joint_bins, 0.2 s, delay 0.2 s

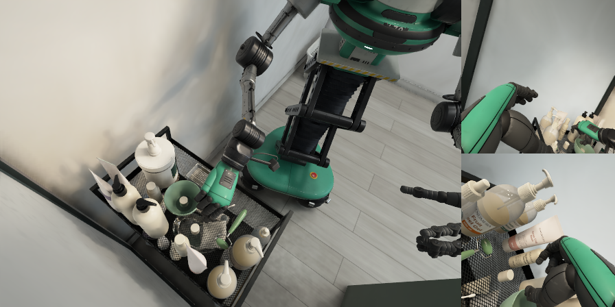R joints 29 28 -20 81 -1 -48 11, 648 -345 821, 29 -41 -87, 96 14 25, 26, tips 15 18 124, 15 75 125, 6 44 74, -10 40 66, -22 39 60. L joints 31 16 -11 89 83 -51 4, 594 49 1016, 2 -93 -38, -94 12 -33, 96, tips 15 12 123, 21 -106 124, 4 -106 125, -13 -107 122, -28 -104 102. Torso joints 271. Camera 828 -287 1382, -54 -7 -84, -27 96 10

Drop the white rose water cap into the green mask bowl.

137 119 122 101 111 140 131 67 128 128 128 128 128 128 128 128 128 128 128 128 128 128 128 128 128 128 128 128 128 128 255 128 128 128 128 128 128 128 128 128 128 128 128 128 128 128 128
